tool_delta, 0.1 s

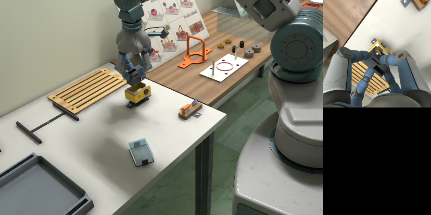R -119 521 920, -6 99 14, -68 7 -73, 56, tips 0 -37 157, 22 0 156, 0 38 157, -22 0 156. Base. Camera 648, -4 60 80, 100 6 0

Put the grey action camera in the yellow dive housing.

R503502512501500499485t500516495i485501493m500474489r515501493 B500500500
